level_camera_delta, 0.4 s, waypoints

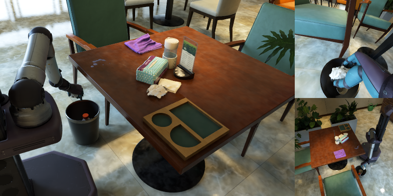R -407 1004 1306, -15 93 33, 93 2 37, 34, tips 21 5 126, 21 53 124, 4 53 122, -12 50 117, -34 71 113. Base. Camera 1402, 4 61 79, 100 -7 0

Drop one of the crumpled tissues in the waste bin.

R505612494499494501486t498511500i500494498m500495497r500498499l500500500 B500500500
